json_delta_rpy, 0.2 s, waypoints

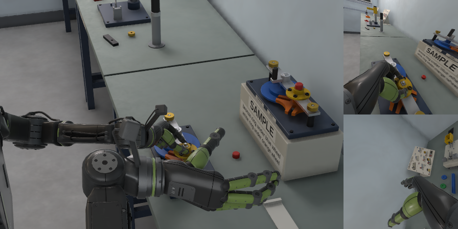R 489 -224 483, 90 44 4, 43 -88 -21, 96, tips 15 -12 123, 21 106 124, 4 106 125, -13 107 122, -28 104 102. L 556 352 84, 72 -13 -68, -17 -99 1, 14, tips 16 -27 124, 16 -65 125, 7 -45 63, -11 -43 56, -22 -42 51. Base. Camera 195 -889 1027, 21 81 -54, 96 -26 -1

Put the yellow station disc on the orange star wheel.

{"right": {"position": {"x": 0.2, "y": -0.1, "z": -0.1}}, "left": {"position": {"x": 0.0, "y": -0.2, "z": -1.2}, "rotation": {"roll": 0.0, "pitch": 0.1, "yaw": 0.0}, "grip": 0.00, "thumb": {"thumb_x": 1.6, "thumb_y": -14.9, "thumb_z": -4.0}, "index": {"index_x": 1.1, "index_y": 13.7, "index_z": -4.1}, "ring": {"ring_x": -0.2, "ring_y": -0.2, "ring_z": -0.2}, "little": {"little_x": 0.5, "little_y": 0.3, "little_z": 0.4}}}
